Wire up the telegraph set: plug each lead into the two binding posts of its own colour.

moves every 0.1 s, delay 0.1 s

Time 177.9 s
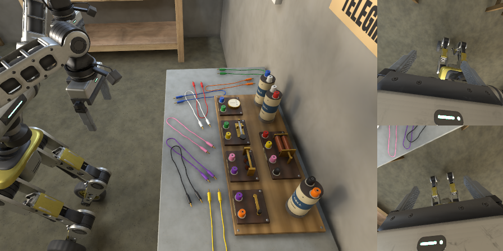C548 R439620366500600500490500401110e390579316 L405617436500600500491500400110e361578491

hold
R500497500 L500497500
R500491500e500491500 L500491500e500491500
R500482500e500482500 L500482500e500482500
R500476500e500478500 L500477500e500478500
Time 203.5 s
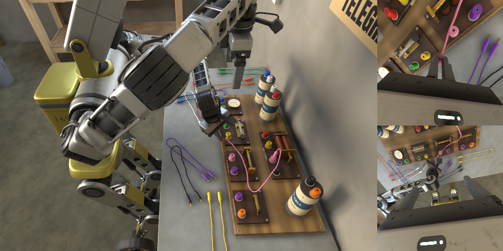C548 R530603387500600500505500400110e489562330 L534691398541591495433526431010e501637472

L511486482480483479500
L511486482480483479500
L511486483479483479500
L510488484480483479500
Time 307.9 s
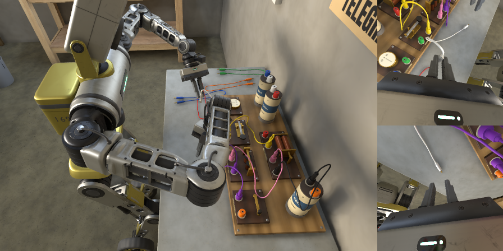C548 R510686372481594471590504456024e510624318 L512675443527571435408500462010e442623523

R492523505499481496500e502508512
R495522502500490498500e500511506
R497520500500497499500
R499513499
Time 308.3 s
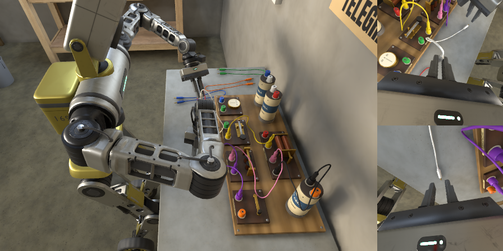C548 R507696373491594467596500473024e510627321 L512675443527571435408500462010e442623523

hold
hold
R500500500
R500502499
R498509496
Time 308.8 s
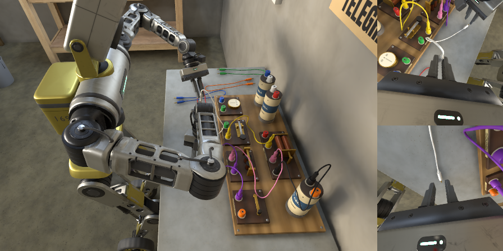C548 R507697373491594467596500473024e510628321 L512675443527571435408500462010e442623523

R497518493
R496522491500501500500
R497522491
R497520493
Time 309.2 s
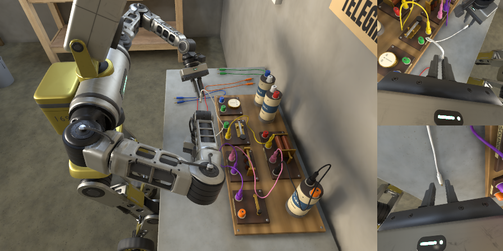C548 R506706370491594467596500472024e509632319 L512675443527571435408500462010e442623523

R498517494
R499513497
R500509499
hold
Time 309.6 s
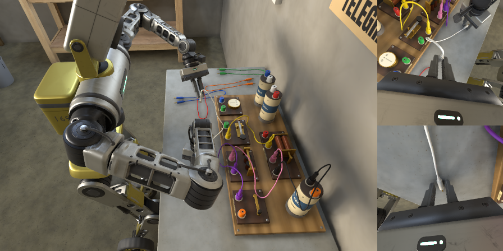C548 R505712368491594467596500472024e508635318 L512675443527571435408500462010e442623523

R500501500
R500501500500500500476
hold
hold
hold
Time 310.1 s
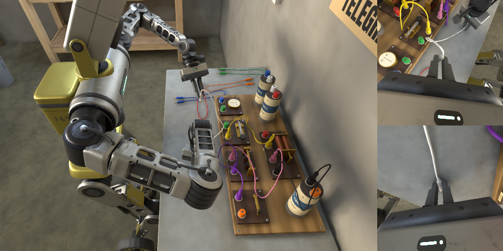C548 R505712368490594467596500472011e508635319 L512675443527571435408500462010e442623523

hold
hold
R502490501 L501494501
R504478503501500499500 L501488502
R509466508505501497500 L503485507500497500500
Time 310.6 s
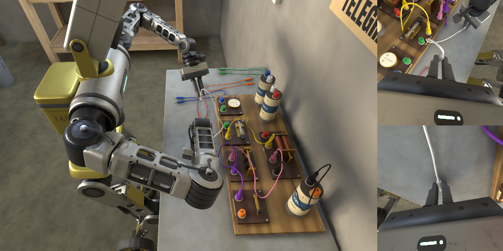C548 R506707369491594468596499472011e508633318 L512672443527571435408500462010e441622523

R515458514509503495500 L507484512500494500500
R522454522513505492500 L511485519500491500500
R529454528515505490500 L514487526500489500500
R534457532516505490500 L516489531500487500500
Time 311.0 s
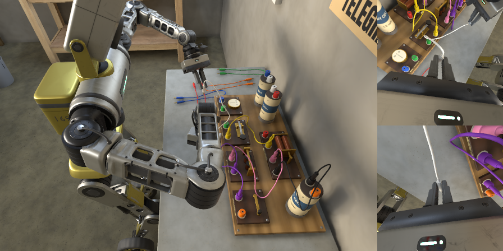C548 R515688378501599485594494466011e509623315 L516666451535571439413500451010e437619523

R537462535518506489500 L518491534500486500500
R539467538519506489500 L519492535500487500500
R541470539518506488500 L519492535500487500500
R543473541518506488500 L519492535500487500500
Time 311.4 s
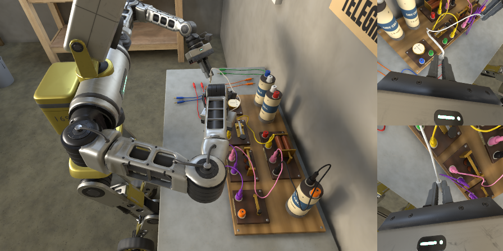C548 R532673394517598511589490455011e510619317 L524662466546571447425499434010e433616523

R543476542519506488500 L519492535500487499500
R544479542519506488500 L519492535501487499500
R544481542519506488500 L519492535501487500500
R545482543519506487500 L519492535500488500500
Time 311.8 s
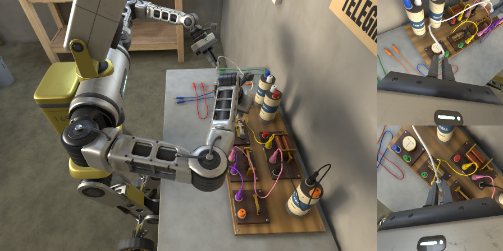C548 R551663412535587535582489444011e512620324 L533658482556571457439500421010e432615523

R545483543519506487500 L519492535500488500500
R544482543520506487500 L518493533500488500500
R544481542520507487500 L517493531500488500500
R543482541520507487500 L515494528500489500500
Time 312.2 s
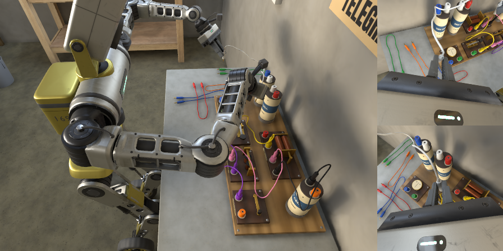C548 R571654431554565553575492434011e513624336 L540655496563571468454500411010e434616523

R541484540520506487500 L512495524500490500500
R535491534518506489500 L510495520500492500500
R528499526514505491500 L509496517501493500500
R517508516508503494500 L508497513501494500500
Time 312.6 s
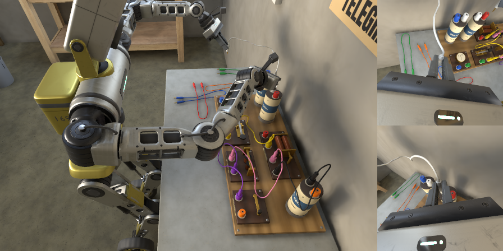C548 R587650446567541562568499427011e511629351 L545653506566571476466500406010e437617523

R508514509 L506498510500496500500
R503511503 L503498506
R500505501500500500500
hold
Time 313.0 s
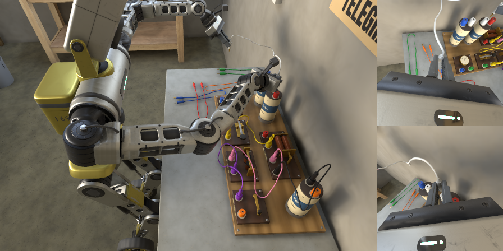C548 R589654448569537562567500426011e509632355 L547652509567571478470500405010e438618523

L500500500
hold
hold
hold
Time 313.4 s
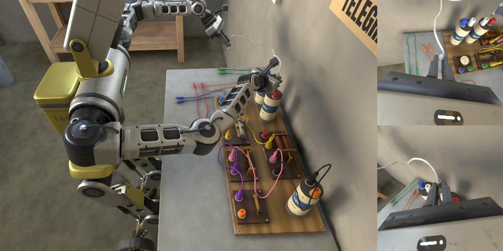C548 R589654448569537562567500426011e509632355 L547652509567571478469500405010e438618523

hold
hold
hold
R501501500502500499500
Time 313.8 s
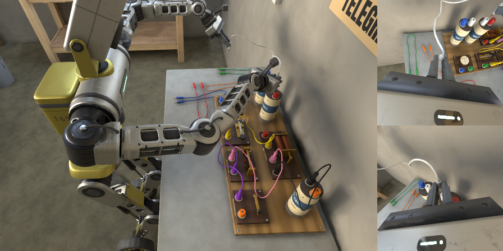C548 R589654448569538562567500426011e509632355 L547652509567571478469500405010e438618523

R501502500504500497500
R501504499
R500504500
R500504500
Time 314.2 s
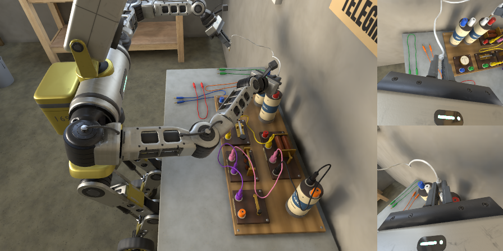C548 R589655448570533563567501426011e509635354 L547652509567571478469500405010e438618523

R500505500
R500505500
R500505500
R500504500
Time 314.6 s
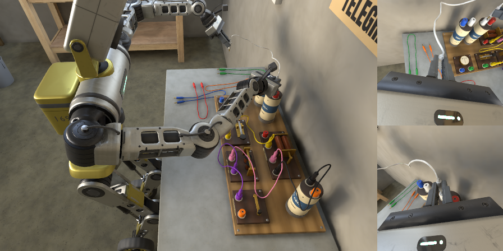C548 R589657448570533563567501426011e509636354 L547652509567571478469500405010e438618523

R500504500
hold
hold
hold
R500506500
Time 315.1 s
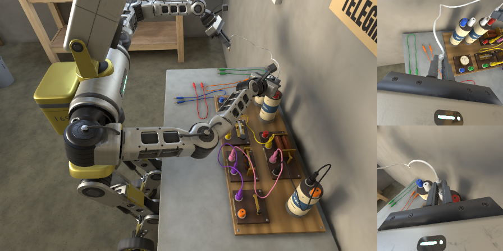C548 R589658448570533564567500426011e508636354 L547652509567571478469500405010e438618523

R500511500
R500514499499500501500
R501514499499500502500
R501518498498500503500
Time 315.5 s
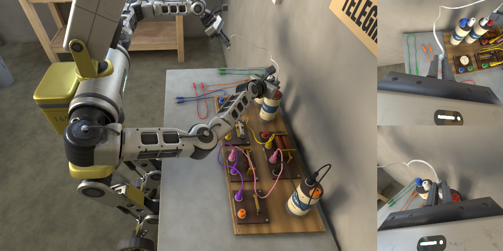C548 R589660448570533564568501426011e508638355 L546652508567571478469500405010e438618523

R501519498
R501518498497501503500
R501519498497501504500
hold
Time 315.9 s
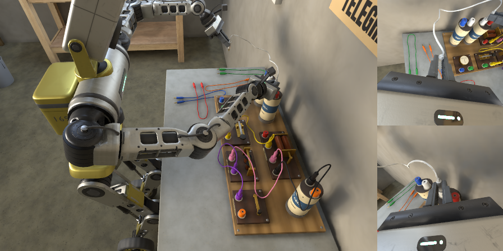C548 R589660448569532564568500427011e508638355 L546652508567571479469500405010e438618523

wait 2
R501512499498501503500
R501506500499501502500
R501502500
R500499500
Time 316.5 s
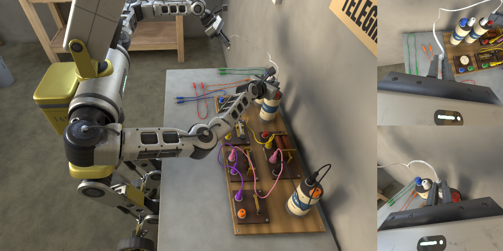C548 R589660448570533564568501426011e508638355 L547652509567571478469500405010e438618523

R500498500500500500500
hold
hold
hold
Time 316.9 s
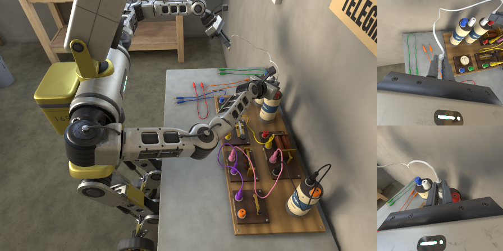C548 R589660448569534564567501426011e508637355 L547652509567571478469500405010e438618523

R500498500500500500513
hold
hold
hold
R499499498 L500495500
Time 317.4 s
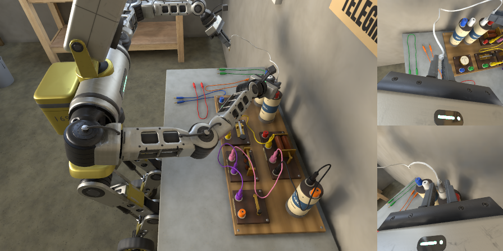C548 R589660448569533564567501426024e508637355 L547652509567571478469500405010e438618523

R495494494 L501486499
R490489487502502503500 L507478493500503500500
R485485479505506508500 L515476483500509500500e524504498
R483486471509510515500e500511468 L525482472500514500500e537506493
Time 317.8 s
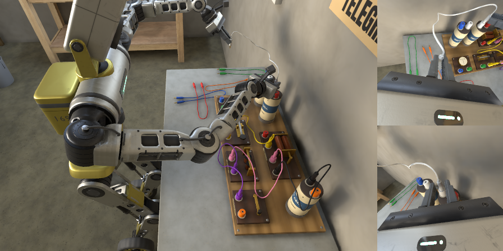C548 R586656444570535563566505425024e509638346 L549646506566571476466500406010e443619523

R482489464513514520500e497515468 L534493463500518499500
R483494461515516523500e496514470 L539501458500519499500
R484496460516516524500e495512472 L541504457500518500500
R484499460516516525500e493512474 L540504457500518500500
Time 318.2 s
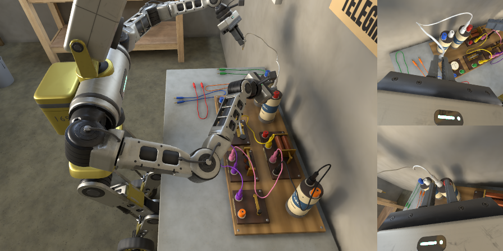C548 R578652428570544556542537417024e508644333 L564643490557571459442500418010e466623516

R484500459516517525500e492511475 L540504456500518500500
R483500458516517525500e491510475 L537505460501517499500
R483501456516517525500e490510474 L532507466501515499500
R483501456515516525500e489509474 L524509474500512500500
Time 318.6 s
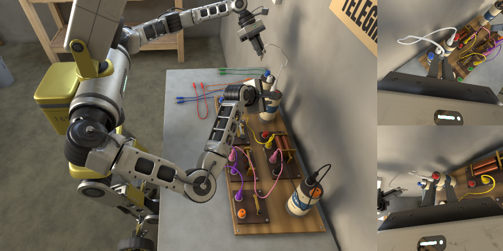C548 R571651410565557551503565424024e504649321 L581645472544571445422500437010e488622499

R482501456515516525500 L517514482500509500500
R482500455516517525500 L511517489500505499500
R482500455516517525500 L506519494
R482500455516516525500 L502515498500500500500
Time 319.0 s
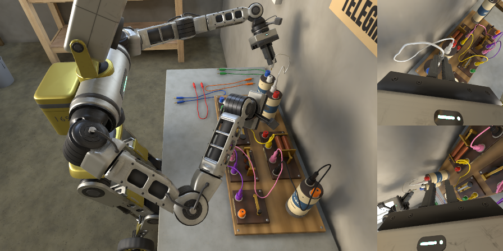C548 R563651390555567550460574446024e498652309 L587651465538571440415500447010e496623489

R482501455516516526500 L501507500
R483501455516516526500
R483500456516517525500e481505478
R483500457516517525500
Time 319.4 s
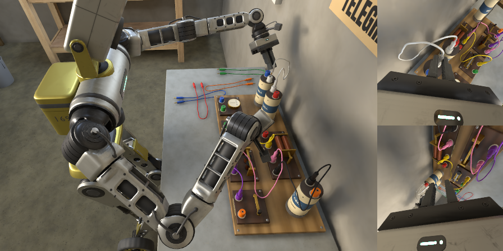C548 R555651370541572555424561476024e490653298 L588654464538571440415500447010e496624489

R483500458516516525500
R484499459515516525500
R485499462515516524500
R487500467513514521500
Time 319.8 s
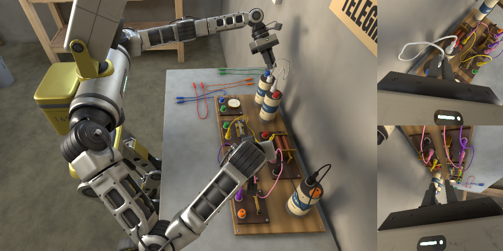C548 R548650352529572563405530509024e480654288 L588654464538571440415500447010e496624489

R489500473511512518500
R492500479509509514500e488502493
R494500483506506509500
R496500488503503505500
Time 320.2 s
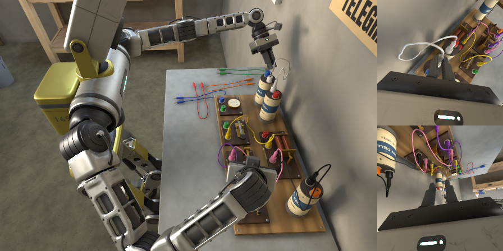C548 R544650341523567570404503528024e474654284 L588654465538571440415500447010e496624489

R498500495
hold
R500500500
hold
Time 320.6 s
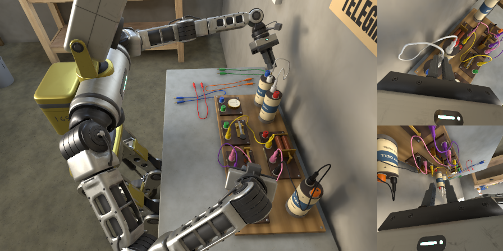C548 R543650339522567571404500530024e473654284 L588654465538571440415500447010e496624489

L500502501
L500504501
L500506501
L500505500
L500505500
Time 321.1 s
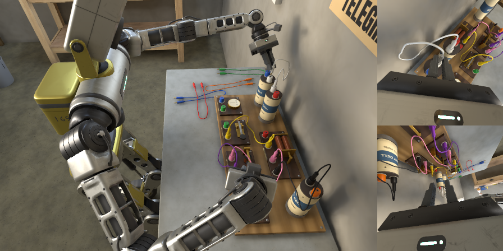C548 R543650338522567571404500530024e473654284 L588656465538571440415500447010e496625489

L500504500
L500504500
L500504500
L500503500
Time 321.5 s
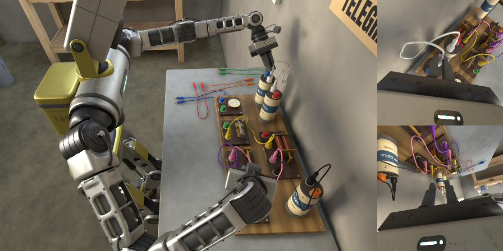C548 R543650338522567571404500530024e473654284 L588658465538571440415500447010e496626489

hold
hold
L500506500
L499511500
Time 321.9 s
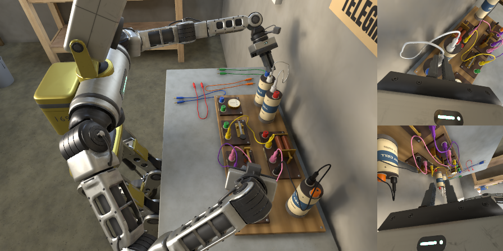C548 R543650338522567571404500530024e473654284 L588659465538571440415500447010e496626489

L499514500501500501500
L499515500502500502500
L499519500
L499519500502500503500
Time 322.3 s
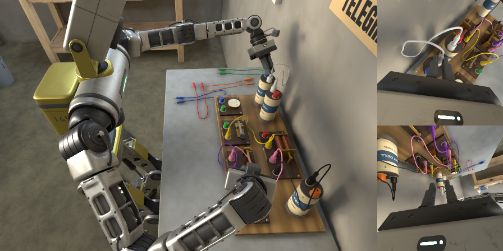C548 R543650338522567571404500530024e473654284 L588661465539570440416501446010e495628489

L499520500
hold
hold
hold
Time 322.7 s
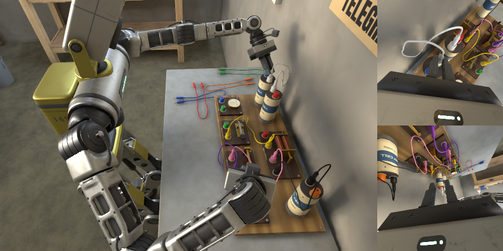C548 R542650338522567571404501530024e473654284 L588661465539570440416501446010e495628489

L499512500502501503500
L500505500502501502500
L500501500501500502500
L500498500
hold
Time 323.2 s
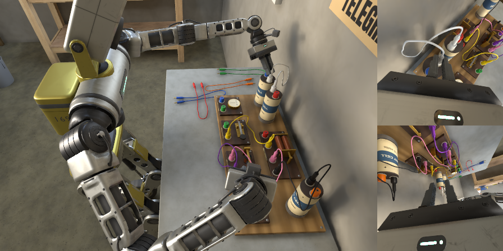C548 R543650338522567571404500530024e473654284 L588661465538571440416500446010e496627489

hold
L500497500500500499513
hold
hold
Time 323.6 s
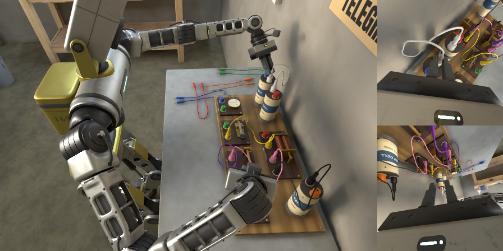C548 R543650339522567571404500530024e473654284 L588661465538571440416500446023e495627489

hold
L499500501
L496492505
L490485510502501501500
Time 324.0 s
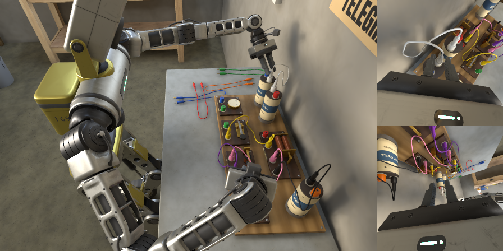C548 R543650338522567571404500530024e473654284 L587660465538571440416500446023e495627490

L479485515511503504500
L468493519520505508500e485484521
L460508519526506510500e482485523
L455522518530506511500e482493521
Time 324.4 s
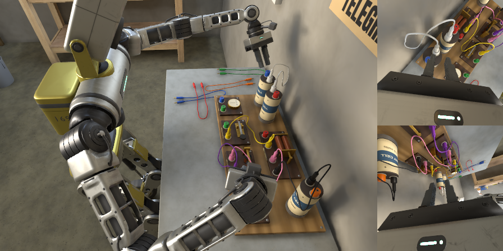C548 R543650338522567571404500530024e473654284 L577655472529584455413504451023e489621499

L451530518531507512500e482500518
L449531518531507512500e484501515
L448533518531507512500e485500513
L448534518532508512500
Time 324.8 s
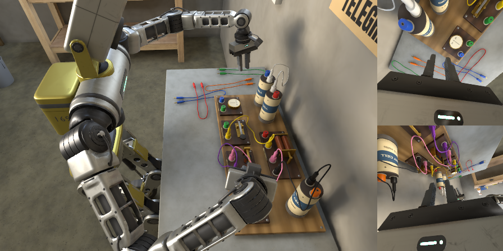C548 R543650339522567571404500530024e473654284 L555668480511599497407509463023e481621506

L448533518532508512500
L449532517531507511500
L451532517530507511500
L456531516529506511500
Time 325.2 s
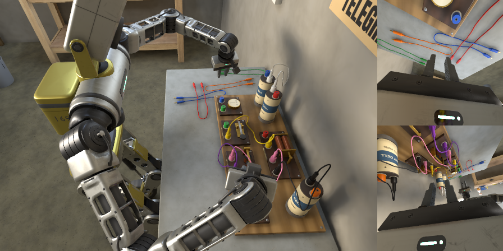C548 R543650339522567571404500530024e473654284 L532682488497590543403507478023e478625508

L465530515524505509500
L475530514517504507500
L485527511509502504500
L492521509
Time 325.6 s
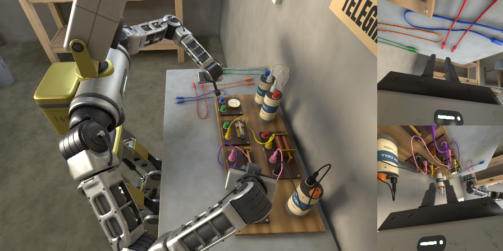C548 R543650339522567571404500530024e473654284 L518696494491571569401500486023e479631506

L497512505e500501500
hold
hold
hold
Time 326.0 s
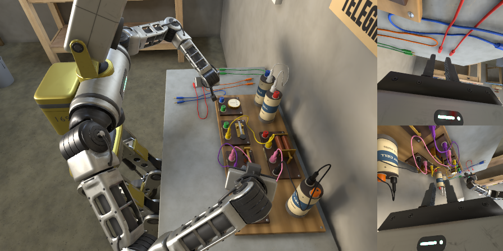C548 R543650339522567571404500530024e473654284 L517700496491571570401500486023e479632506

L498506510
L497513519
L497516523500499500500
L497515522
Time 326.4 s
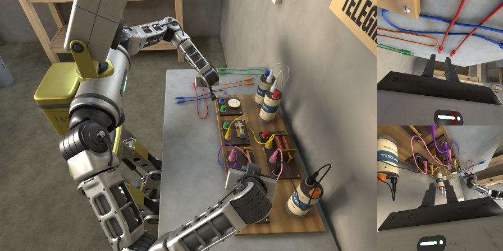C548 R543650339522567571404500530024e473654284 L516703501490571570401500486023e476632508

L497515517
L498514512
L499511506
L500508502
